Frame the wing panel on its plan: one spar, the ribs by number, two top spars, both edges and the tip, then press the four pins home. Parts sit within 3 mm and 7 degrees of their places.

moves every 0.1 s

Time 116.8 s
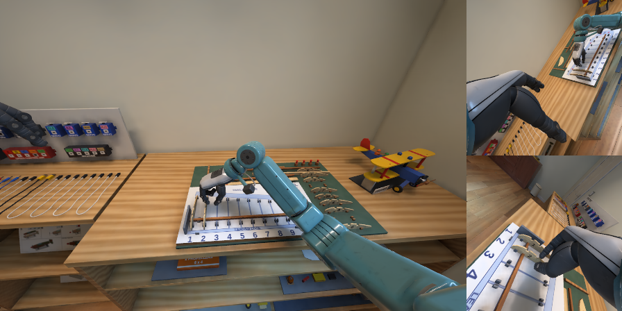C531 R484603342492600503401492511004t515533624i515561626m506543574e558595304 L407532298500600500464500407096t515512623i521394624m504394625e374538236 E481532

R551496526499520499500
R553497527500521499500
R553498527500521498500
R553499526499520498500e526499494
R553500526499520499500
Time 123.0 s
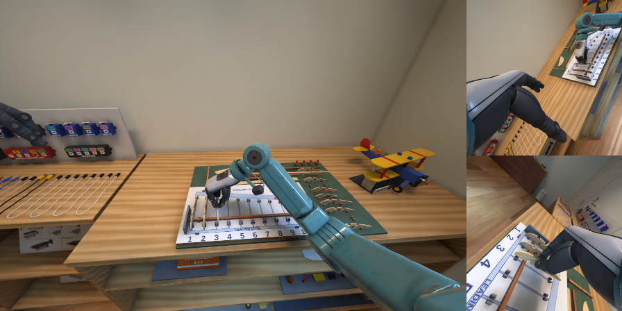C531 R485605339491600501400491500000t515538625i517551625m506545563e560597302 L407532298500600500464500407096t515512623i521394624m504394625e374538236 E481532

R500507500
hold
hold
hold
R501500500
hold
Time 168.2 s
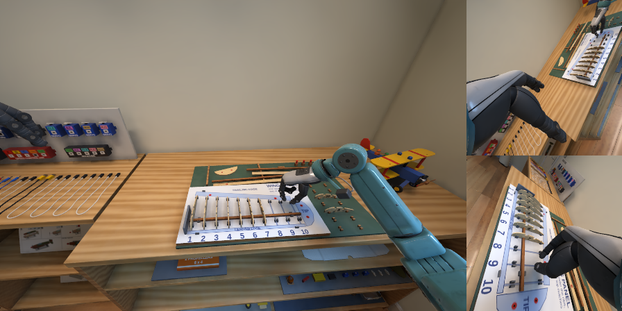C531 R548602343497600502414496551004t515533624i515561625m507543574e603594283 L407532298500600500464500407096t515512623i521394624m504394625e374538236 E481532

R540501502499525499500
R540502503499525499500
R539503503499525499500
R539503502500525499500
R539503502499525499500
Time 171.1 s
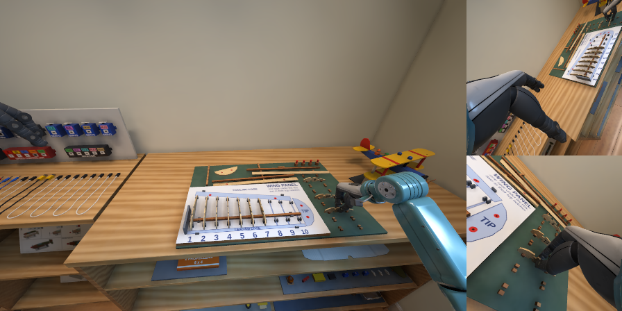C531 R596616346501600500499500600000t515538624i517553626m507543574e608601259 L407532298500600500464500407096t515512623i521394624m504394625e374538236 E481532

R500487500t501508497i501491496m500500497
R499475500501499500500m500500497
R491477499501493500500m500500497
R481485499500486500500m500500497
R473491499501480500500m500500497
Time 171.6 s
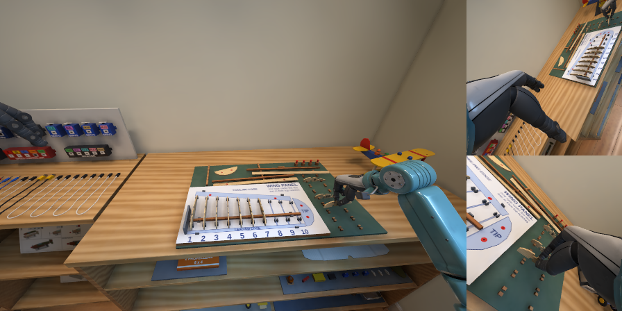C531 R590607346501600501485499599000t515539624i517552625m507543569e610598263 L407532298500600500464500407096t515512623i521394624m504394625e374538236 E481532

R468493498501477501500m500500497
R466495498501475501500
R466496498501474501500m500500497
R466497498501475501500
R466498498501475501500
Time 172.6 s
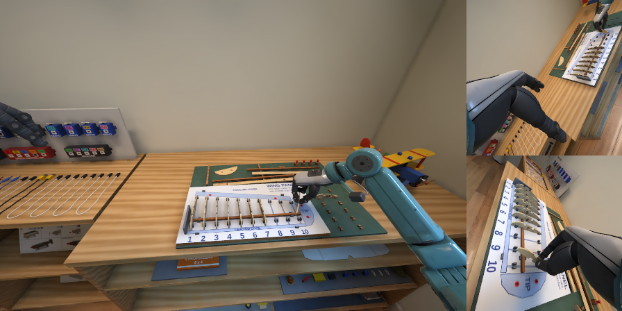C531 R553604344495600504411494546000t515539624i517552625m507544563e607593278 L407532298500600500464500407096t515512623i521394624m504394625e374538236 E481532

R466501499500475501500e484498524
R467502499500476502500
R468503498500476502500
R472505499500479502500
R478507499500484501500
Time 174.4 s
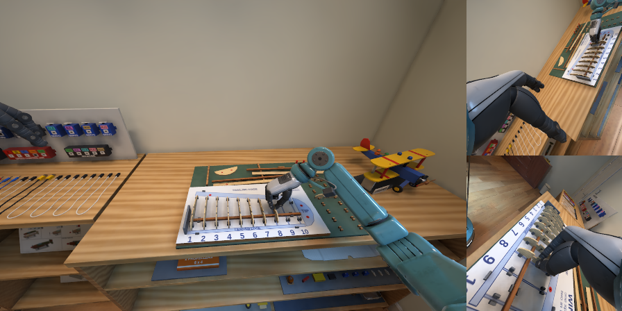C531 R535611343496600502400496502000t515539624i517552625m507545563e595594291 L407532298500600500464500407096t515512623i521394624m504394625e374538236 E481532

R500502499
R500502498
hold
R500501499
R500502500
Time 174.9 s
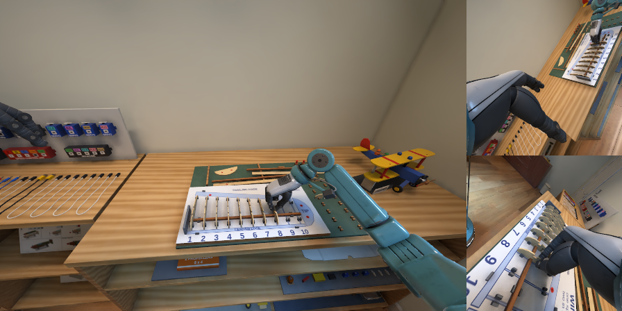C531 R535612342496600502400496502000t515539624i517552625m507545563e595594290 L407532298500600500464500407096t515512623i521394624m504394625e374538236 E481532

R500503501
R500503501
hold
R500501500
hold
Rt502508497i501493497m500501499
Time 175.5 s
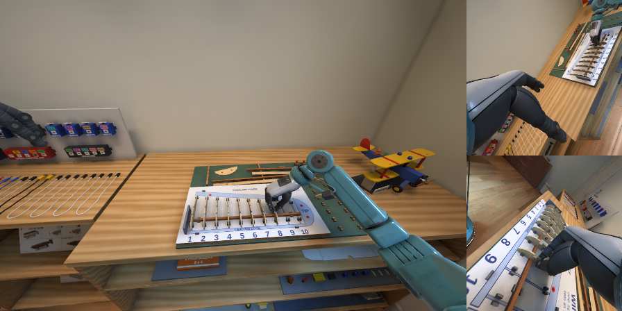C531 R535613342496600502400496502000t515539624i517552625m507545563e595595290 L407532298500600500464500407096t515512623i521394624m504394625e374538236 E481532

hold
Rt501506498i501494498
Rt500502500i500498500m500499500
Rt500499500i500499500m500499501
Rt500498500i500501499
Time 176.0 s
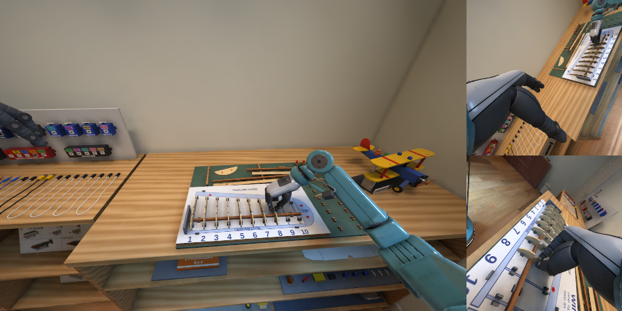C531 R535613342496600502400496502000t515538624i516553626m507545563e595595290 L407532298500600500464500407096t515512623i521394624m504394625e374538236 E481532

Rt500498500i500501499
Rt500497500i500503500
Rt500496500i499504500
Ri499505500m500500501
Rt500499500i499505500m500498504
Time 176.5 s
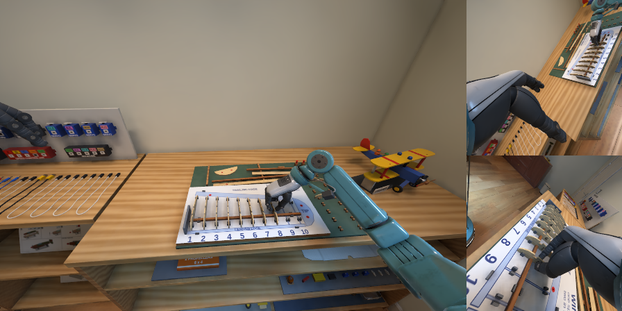C531 R535613342496600502400496502003t515533624i516558625m507545564e595595290 L407532298500600500464500407096t515512623i521394624m504394625e374538236 E481532

Rm500499507
Rt501500501
hold
Rt500499500m499500502
Rm499500502
Rm500500502
R500498500m500500502
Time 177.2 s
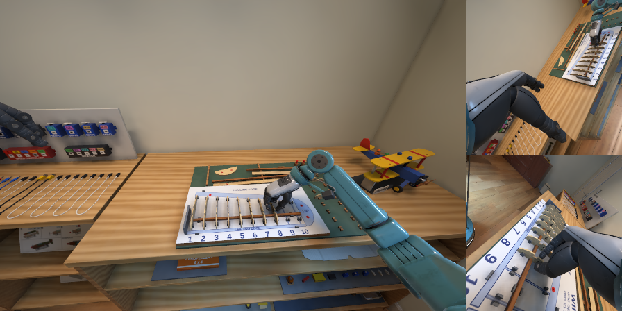C531 R535613342496600502400496502004t515533624i516561625m506543572e595595290 L407532298500600500464500407096t515512623i521394624m504394625e374538236 E481532

R500486500m500500502
R502475501500501500500
R509477507500507500500
R518485514499514500500
R526492521499520499500
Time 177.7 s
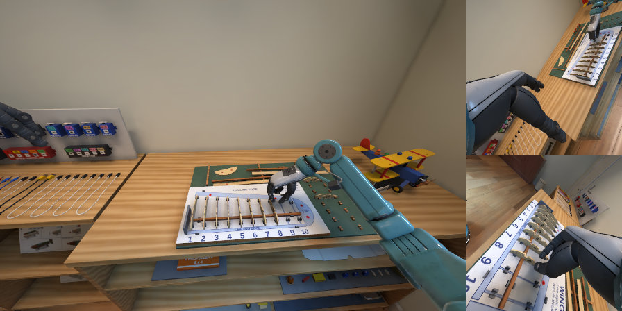C531 R539604345496600502401496512004t515533624i516561625m506543574e597591292 L407532298500600500464500407096t515512623i521394624m504394625e374538236 E481532

R530496524500523499500
R532498526500525499500
R533499526500525500500e508498495
R533500526500525500500
R532501526499526499500
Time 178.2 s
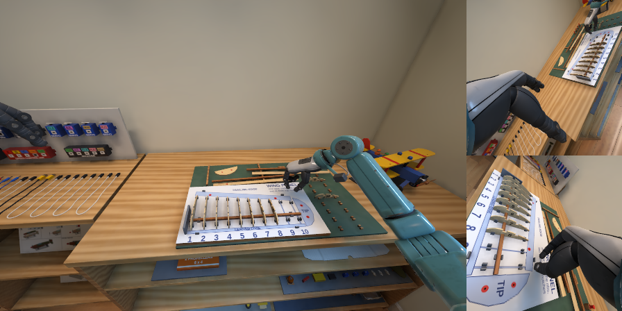C531 R556602359498600502416497554004t515533624i516561625m506543574e602588290 L407532298500600500464500407096t515512623i521394624m504394625e374538236 E481532

R532501526499526499500
R532502526500525499500
R533503526500525499500
R533503526500525499500
R532504525500525499500
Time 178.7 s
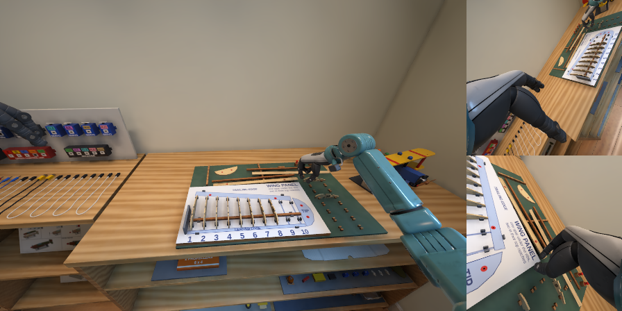C531 R573604373500600501450499587004t515533624i516561625m506543574e604586290 L407532298500600500464500407096t515512623i521394624m504394625e374538236 E481532

R532505526500525500500
R532507526500525500500
R530509525500524499500
R525512520500521499500
R519515515500516500500
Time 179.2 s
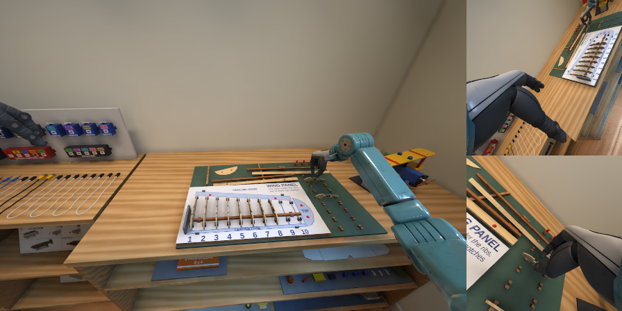C531 R590608386500600500492500600004t515533624i516561625m506543574e601584295 L407532298500600500464500407096t515512623i521394624m504394625e374538236 E481532

R511521509500508500500
R503525503500503499500
R499518500
hold
hold
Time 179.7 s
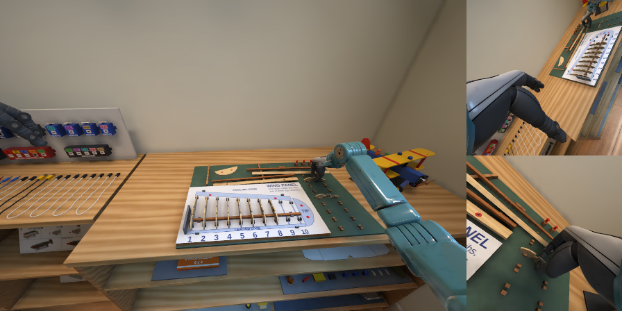C531 R592616388500600500500500600004t515533624i516561625m506543574e599586295 L407532298500600500464500407096t515512623i521394624m504394625e374538236 E481532

R500500500
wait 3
R501500501501499500500t500504500i500496500
R502500501
Ri500496500
Rt500504500i501495500
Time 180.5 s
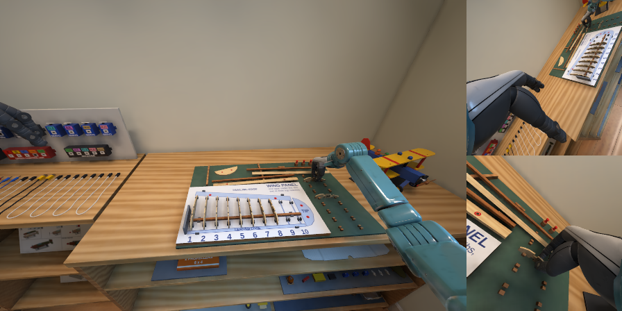C531 R593616388500600501499499600000t515536624i516557625m506543574e599586294 L407532298500600500464500407096t515512623i521394624m504394625e374538236 E481532

hold
Rt500503500i501495500
Rt500504500i500496500
Rt500502499i500497499
R500498500t501506498i501493497m500500498
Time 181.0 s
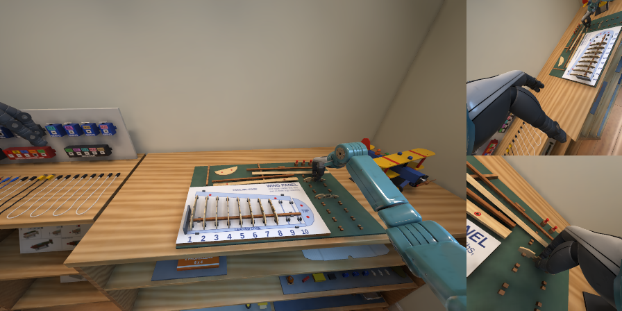C531 R593616388500600501499499600000t515539625i516553626m506543574e599586294 L407532298500600500464500407096t515512623i521394624m504394625e374538236 E481532

R500487500t501508497i502491496m500500497
R499475499500499501500m500500497
R492476493501493501500t501509497m500500497
R485484486501486500500m500500497
R479491480501480500500m500500497
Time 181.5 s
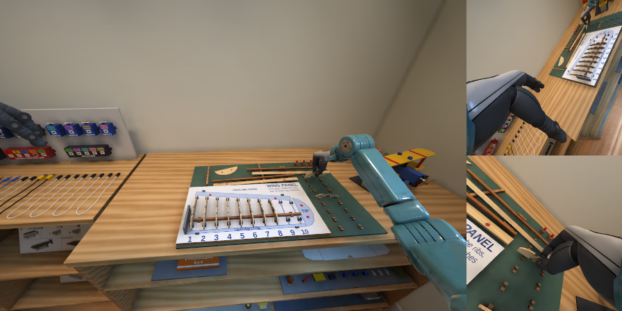C531 R590607385500600502489498599000t515539624i517553625m506543570e602584294 L407532298500600500464500407096t515512623i521394624m504394625e374538236 E481532

R475493476501476500500
R473495475501475500500i501491497m500500497
R473496475500475501500
R473497474500474501500
R473497474501474501500m500500497
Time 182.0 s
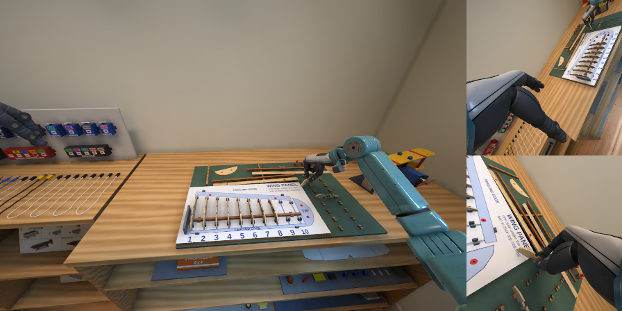C531 R576605372499600503447496584000t515539624i517553625m506543566e606586288 L407532298500600500464500407096t515512623i521394624m504394625e374538236 E481532

R473499474501474501500
R473499475500475501500
R473499475500475502500m500501499e495505500
R473500475500474502500
R473500475500474502500
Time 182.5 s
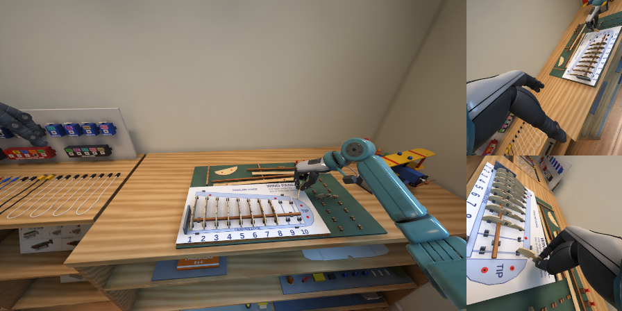C531 R561604359495600504414494550000t515539624i517553625m506544563e605588287 L407532298500600500464500407096t515512623i521394624m504394625e374538236 E481532

R473501475500475501500
R474502475500475501500
R475503476500476502500
R478505480500480502500
R483508484500484501500
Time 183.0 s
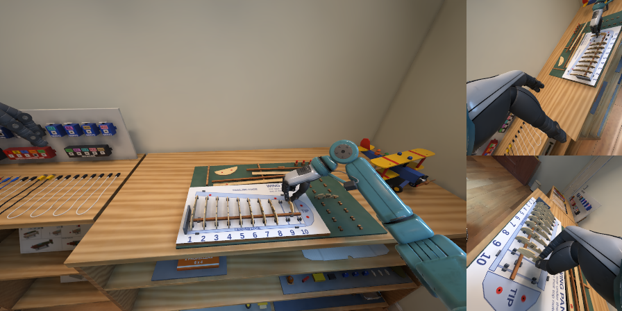C531 R547606346492600502401492509000t515539624i517553625m506544563e602590288 L407532298500600500464500407096t515512623i521394624m504394625e374538236 E481532

R491510491500491500500
R497511497
R500507500
hold
hold
hold
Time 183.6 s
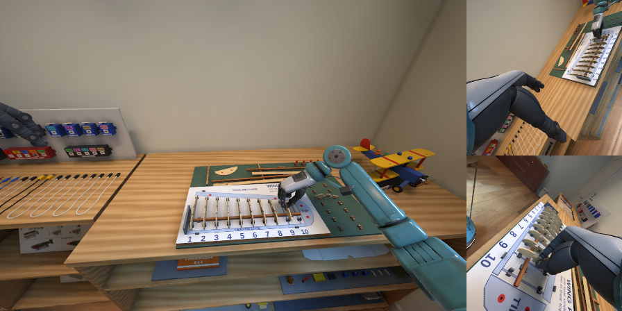C531 R545609343492600501400492501000t515539624i517553625m506544563e601592288 L407532298500600500464500407096t515512623i521394624m504394625e374538236 E481532

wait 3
R500504500500501499500
R499506500500503499500
R499506500
R500504501500501499500
R500502500
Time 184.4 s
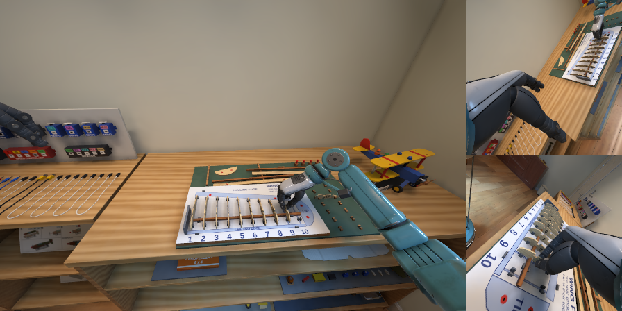C531 R545612344493600501400493504000t515539624i517553625m506544563e601593287 L407532298500600500464500407096t515512623i521394624m504394625e374538236 E481532

R500501498
R500501498
R500501498
R500502500
R500503501
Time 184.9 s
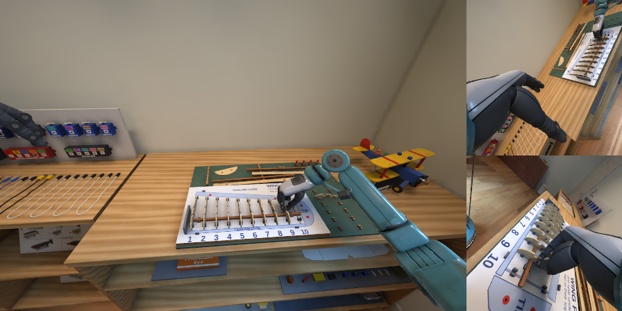C531 R545612343494600501400494504000t515539624i517553625m506544563e601593286 L407532298500600500464500407096t515512623i521394624m504394625e374538236 E481532

R500503501
R500502501
hold
R500501500
hold
hold
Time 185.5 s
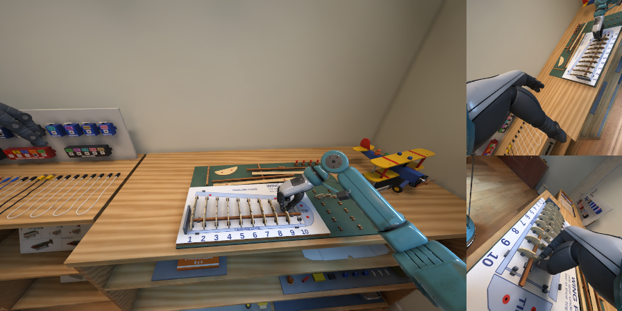C531 R545613343493600501400493504000t515539624i517553626m506544563e601593286 L407532298500600500464500407096t515512623i521394624m504394625e374538236 E481532

R500500500t501506498i501493498
Rt500502499i500498499
Rt500499500i500501500
Rt500499500i500501500
Rt500498500i500502500
Rt500498500i500502500
Rt500495500i499507500m500500502
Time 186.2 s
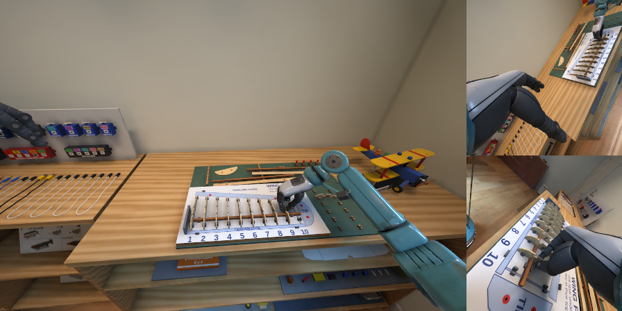C531 R545613343494600501400493504000t515537624i517555626m506544563e601593286 L407532298500600500464500407096t515512623i521394624m504394625e374538236 E481532

Ri499506500m500499505
Rt500497500m500499504
Rm500499507
hold
Rm500500505
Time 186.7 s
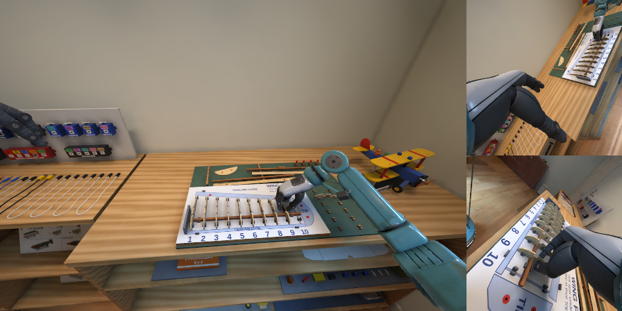C531 R545613343494600501400493504004t515533624i516561626m506543571e601593286 L407532298500600500464500407096t515512623i521394624m504394625e374538236 E481532

hold
Rm500500502
hold
R500499500
R500492500
R500485500
R500482500
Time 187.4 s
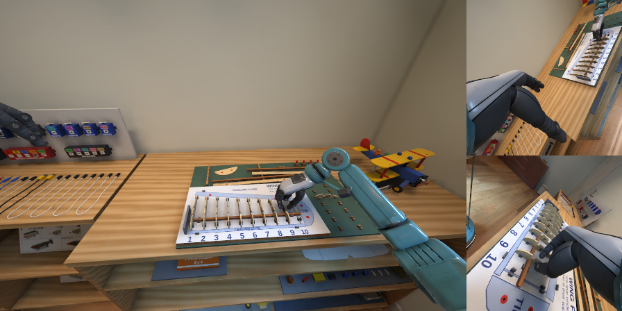C531 R545610343494600501400493504004t515533624i516561626m506543574e601592287 L407532298500600500464500407096t515512623i521394624m504394625e374538236 E481532

R501483500500501500500
R508487503500507500500
R515491506500514500500
R522495509500520499500
R526497510500523499500e512500486
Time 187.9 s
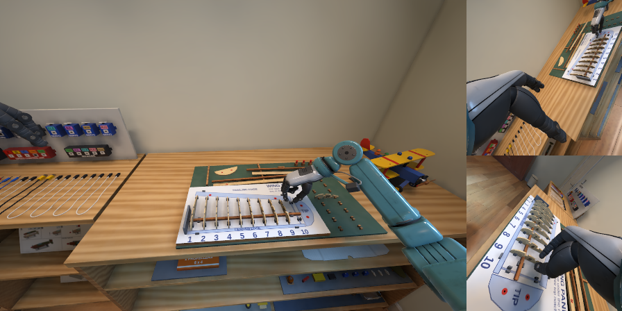C531 R551604346494600502403494522004t515533624i516561626m506543574e605590286 L407532298500600500464500407096t515512623i521394624m504394625e374538236 E481532

R528499511499524499500
R528500511499525499500
R528501511500525499500
R527502511500525499500
R527502511499525499500
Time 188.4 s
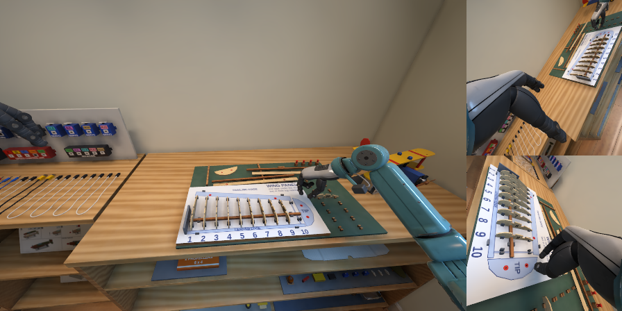C531 R566604351497600503423496563004t515533624i516561626m506543574e610590278 L407532298500600500464500407096t515512623i521394624m504394625e374538236 E481532

R528502511499525499500
R528503511499525499500
R528504511499525499500
R527504511499525499500
R527505511499524499500e498504498
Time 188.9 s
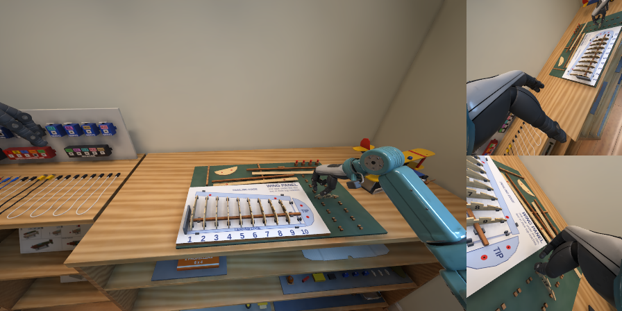C531 R581606357499600502460498591004t515533624i516561626m506543574e612590275 L407532298500600500464500407096t515512623i521394624m504394625e374538236 E481532

R527506511499524499500
R526507510499524499500
R522509509499520499500
R517512507499515500500
R510519504500509500500
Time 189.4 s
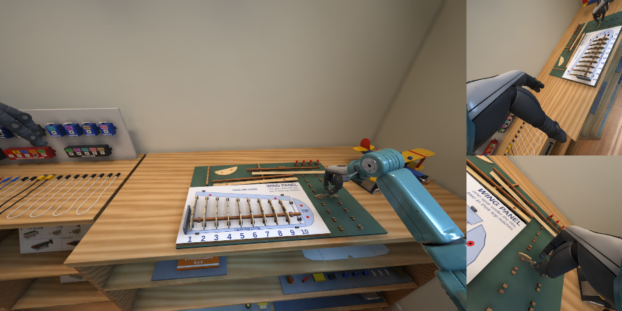C531 R593610362500600500497500600004t515533624i516561626m506543574e610592275 L407532298500600500464500407096t515512623i521394624m504394625e374538236 E481532

R504525501
R500518500
hold
hold
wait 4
Rt500504501i500495500
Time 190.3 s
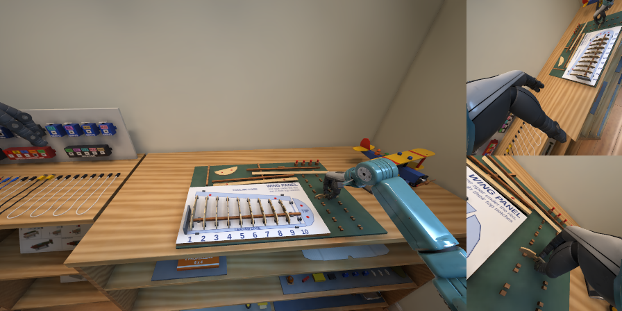C531 R594617363500600500500500600004t515533624i516561626m506543574e609595273 L407532298500600500464500407096t515512623i521394624m504394625e374538236 E481532

R501500500500499499500
Rt500504500i500494500
Rt500506500i501494500
Rt500506500i501494500
hold
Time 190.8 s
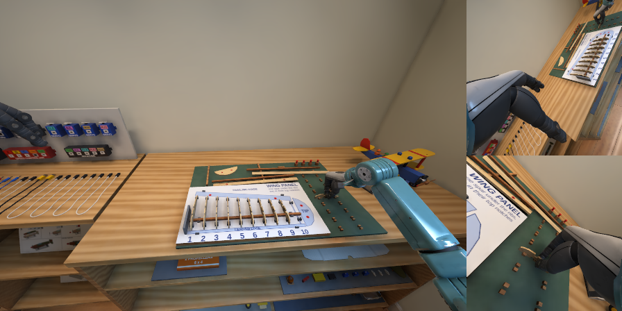C531 R594617363501600500499500600000t515539625i516554626m506543574e609594273 L407532298500600500464500407096t515512623i521394624m504394625e374538236 E481532

Rt501503498i501495498
Rt501506497i501491497m500501498
R500498500t501509496i502489496m500500497
R500486500m500500497
R499475499500499500500m500500497
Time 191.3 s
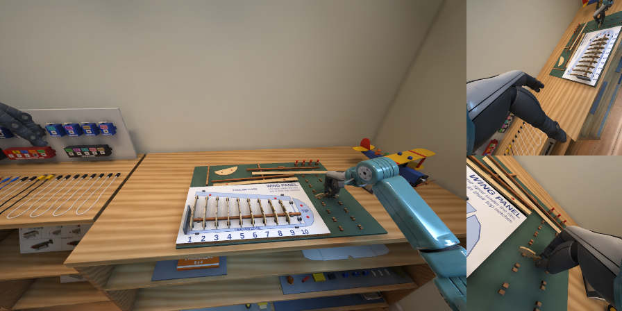C531 R594615363501600500499500600000t515539624i517552626m506543571e610594273 L407532298500600500464500407096t515512623i521394624m504394625e374538236 E481532

R493478497501493500500t501509497m500500497
R487487494501486500500m500500497
R483493492501480500500
R480495490501477501500m500500497
R478496489501475501500
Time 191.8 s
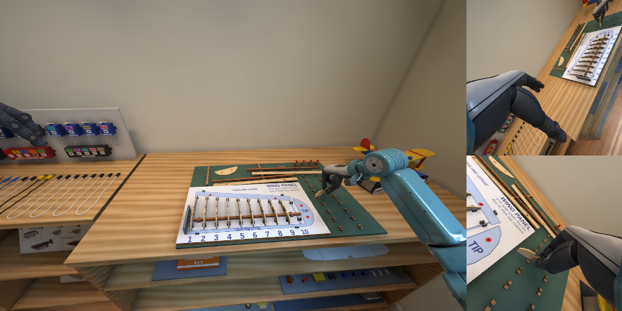C531 R587607359500600502472498596000t515539624i517552626m506543567e612591274 L407532298500600500464500407096t515512623i521394624m504394625e374538236 E481532

R478497489501475501500
R478498490501475501500m500500497
R478498490501475501500
R478498490501474501500
R478498489501474501500m500501499
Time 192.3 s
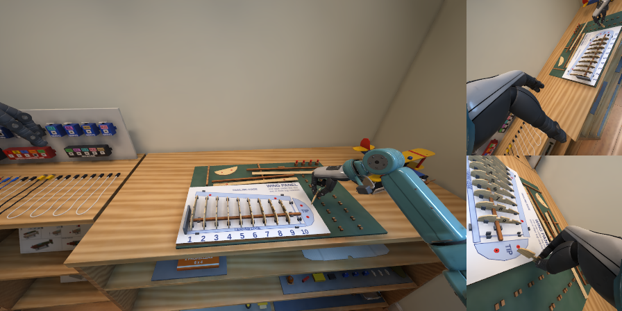C531 R575606354498600504431496573000t515539624i517552626m506544563e613589275 L407532298500600500464500407096t515512623i521394624m504394625e374538236 E481532

R479499489500475501500
R478500490500475501500
R478500490500475502500e492501513
R478500490501475502500
R478501490501475502500
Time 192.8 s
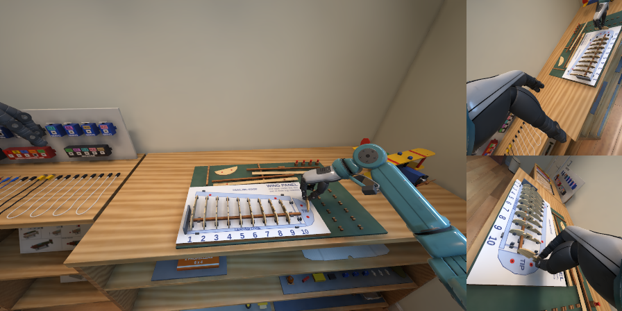C531 R563606348494600503406493534000t515539624i517552626m506544563e610589280 L407532298500600500464500407096t515512623i521394624m504394625e374538236 E481532

R479501490500476501500
R482503492500479501500
R486505494500484501500
R492508496499491501500
R498510498
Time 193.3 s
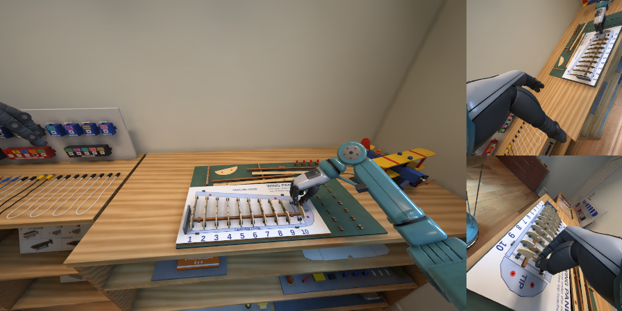C531 R555608344492600501400492501000t515539624i517552626m506544563e605589286 L407532298500600500464500407096t515512623i521394624m504394625e374538236 E481532

R501507500500500500500t502509497i501491497m500501500
hold
hold
hold
hold
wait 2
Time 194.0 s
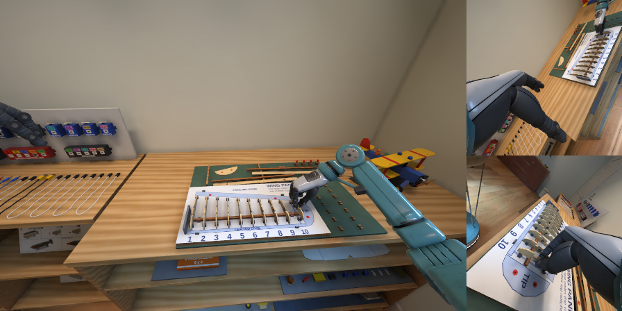C531 R555610344492600501400492501000t515540624i517553626m506545563e605589285 L407532298500600500464500407096t515512623i521394624m504394625e374538236 E481532

R499502500500503500500
R499503499500505499500
R499503499
R500503500500501500500
R500504501
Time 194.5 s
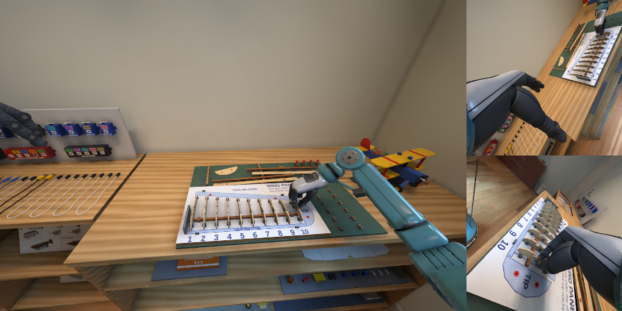C531 R555611344492600501400492505000t515540624i517553626m506545563e606590284 L407532298500600500464500407096t515512623i521394624m504394625e374538236 E481532

R500504500
hold
R500501499
R500501498
R500502498
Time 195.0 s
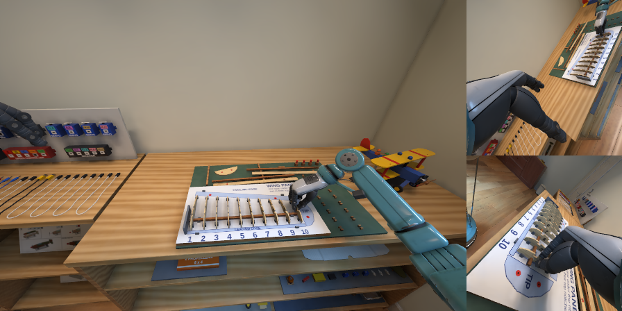C531 R555612343492600501400492505000t515540624i517553626m506545563e606591283 L407532298500600500464500407096t515512623i521394624m504394625e374538236 E481532

R500502500
R500503501
hold
R500502501
hold
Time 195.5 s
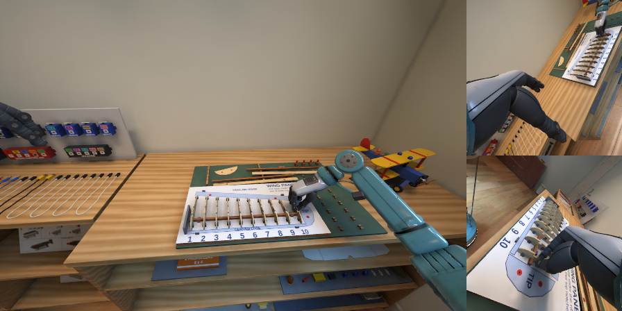C531 R555613344492600501400492505000t515540624i517553626m506545563e606591283 L407532298500600500464500407096t515512623i521394624m504394625e374538236 E481532

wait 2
Rt501505499i500495499
Rt500501500i500499500
Rt500499500i500501500
Rt500498500i500501500
Rt500498499i500504500
